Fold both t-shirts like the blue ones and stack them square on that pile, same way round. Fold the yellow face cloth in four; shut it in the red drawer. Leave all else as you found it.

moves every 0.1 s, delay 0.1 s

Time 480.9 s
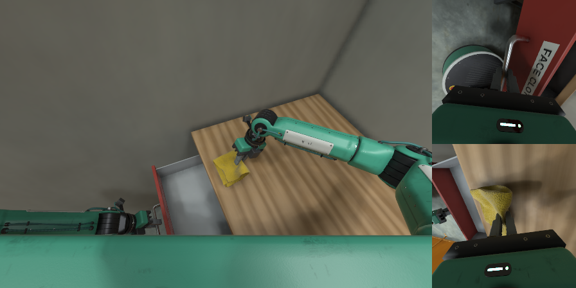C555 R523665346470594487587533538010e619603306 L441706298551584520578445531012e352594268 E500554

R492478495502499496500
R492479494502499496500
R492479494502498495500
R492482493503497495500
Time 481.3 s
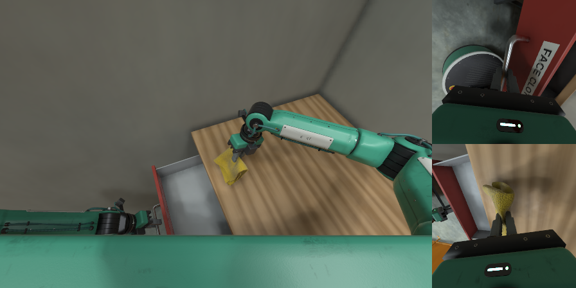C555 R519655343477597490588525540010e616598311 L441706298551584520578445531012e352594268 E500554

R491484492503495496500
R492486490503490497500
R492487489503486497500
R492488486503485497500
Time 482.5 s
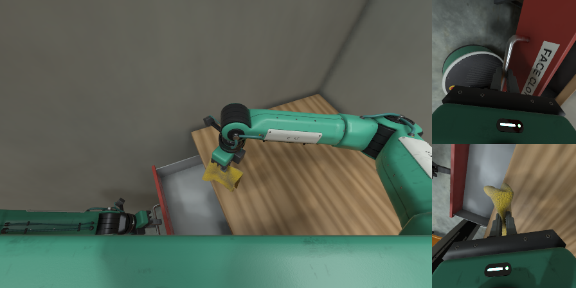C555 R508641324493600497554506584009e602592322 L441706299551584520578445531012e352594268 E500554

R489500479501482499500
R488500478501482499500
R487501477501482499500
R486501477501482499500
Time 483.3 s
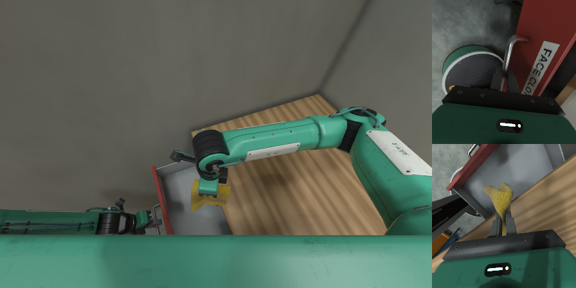C555 R496642305499600499504501600009e585592328 L441706299551584520578445531012e352594268 E500554

R490503484501483499500
R491504486501486500500
R492505488500488500500
R494507489500490500500
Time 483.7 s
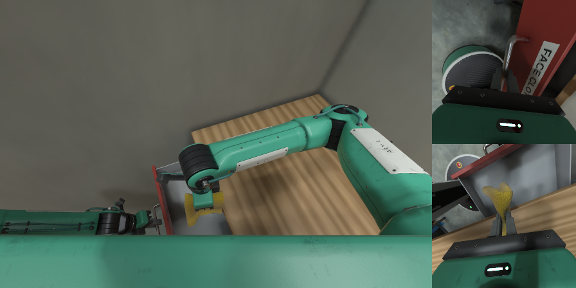C555 R492643299500600500483500598009e579592329 L442706299551584520578445531012e352594268 E500554

R495510490500492500500
R495511491500493500500
R495512493500493500500
R496512494500494500500
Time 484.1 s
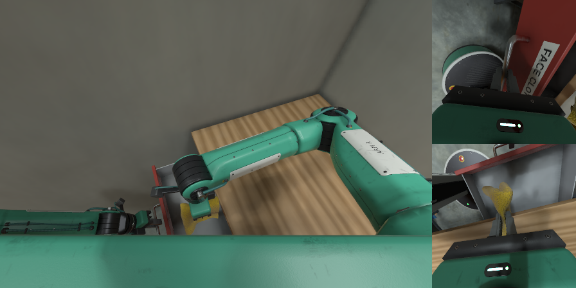C555 R489648295501600500469500595009e573595329 L441706299551584520578445531012e352594268 E500554

R498511495500495500500
R499509497500496500500
R500507498500497501500
R500505498500497501500
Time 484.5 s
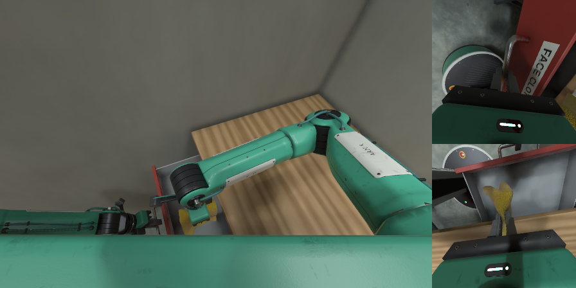C555 R487653293501600500462500593009e573596328 L442706299551584520578445531012e352594268 E500554

hold
R500500499
hold
hold
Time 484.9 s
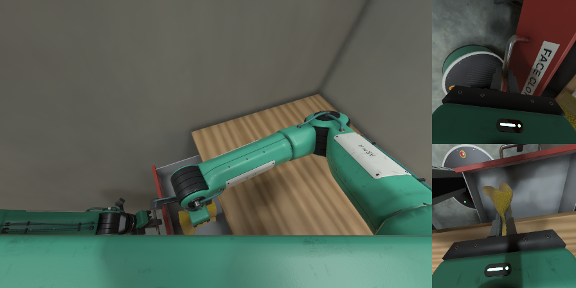C555 R487654293500600500461500592009e572597328 L442706299551584520578445531012e352594268 E500554

hold
hold
hold
R502499499
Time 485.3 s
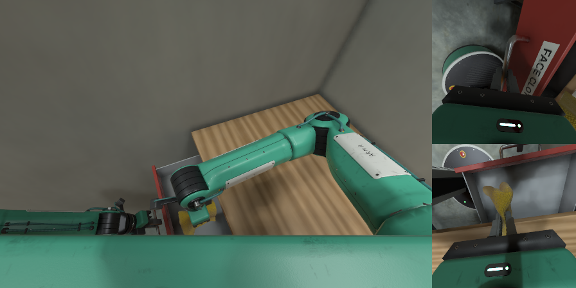C555 R487654293500600500461500592009e572597328 L442706299551584520578445531012e352594268 E500554

hold
hold
hold
hold
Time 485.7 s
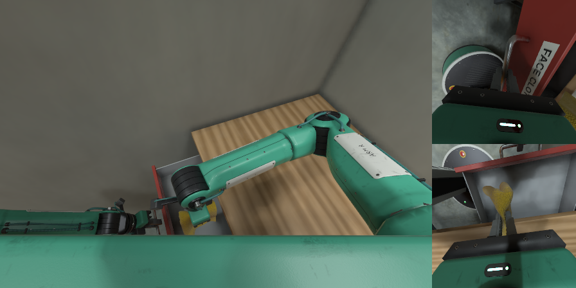C555 R487654293500600500461500592009e573597328 L441706299551584520578445531012e352594268 E500554

hold
hold
hold
hold
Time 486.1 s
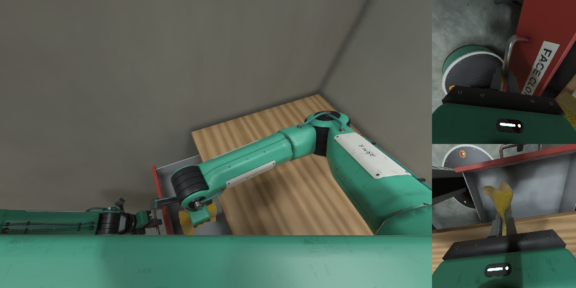C555 R487654293500600500461500592009e573597328 L442706299551584520578445531012e352594268 E500554

R501502499
R501504499500499499500
R501508500499499499500
R501512500498500499500
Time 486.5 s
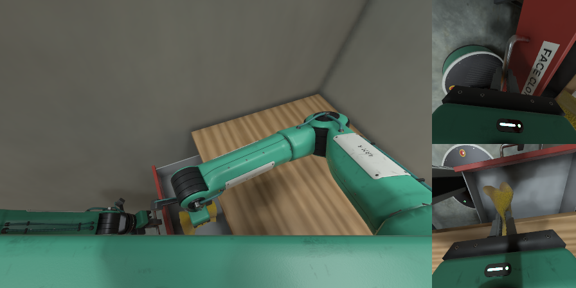C555 R487657293501600499460501592009e572597328 L442706299551584520578445531012e352594268 E500554

R501516499497500499500
R500520499497499499500
R500523500496499498500
R500525500495500498500
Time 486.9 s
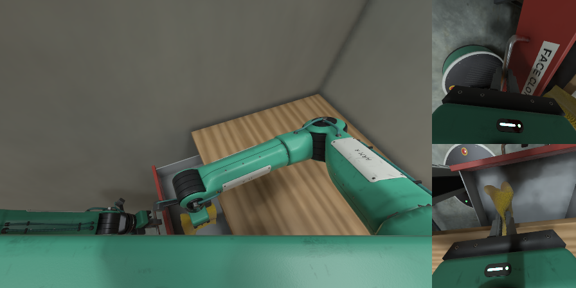C555 R487665293504600494460507592009e572601326 L441706299551584520578445531012e352594268 E500554

R500526500495500498500
R501526500495500498500
R500525501494500498500
R499525503493500497500
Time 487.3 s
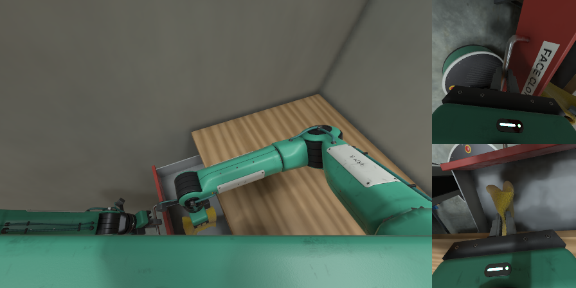C555 R487676294506599487461515591009e572605324 L442706299551584520578445531012e352594268 E500554

R497525506492500497500
R497524508491500497500
R496522511491500497500
R495519513492500497500
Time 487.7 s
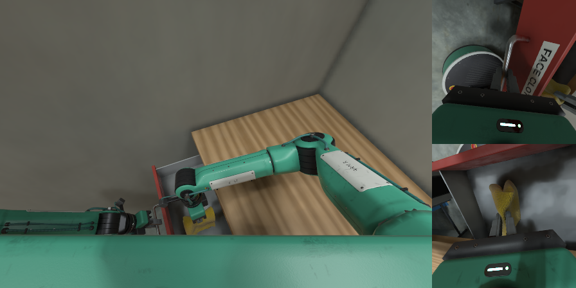C555 R485688298512596473462530588009e567611321 L441706299551584520578445531012e352594268 E500554

R494517516493500497500
R493516519494500497500
R492515520494499497500
R491514520494500497500
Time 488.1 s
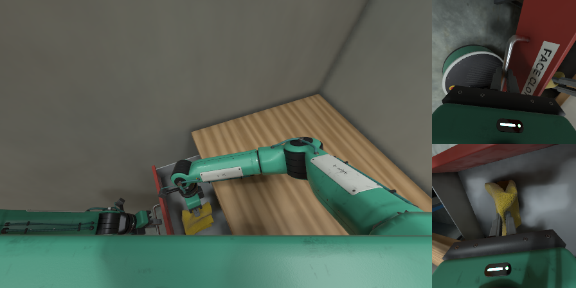C555 R482695305516592464464539585009e562613319 L442706298551584520578445531012e352594268 E500554

R491514521494500497500
R492512521495500498500
R493510519496500498500
R493509517496500498500
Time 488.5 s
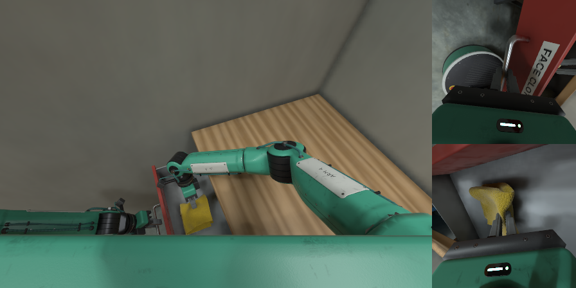C555 R478701314520588456465548581009e551614317 L442706298551584520578445531012e352594268 E500554

R494507514497500499500
R496504511498500499500
R498502507498500499500
R499501504
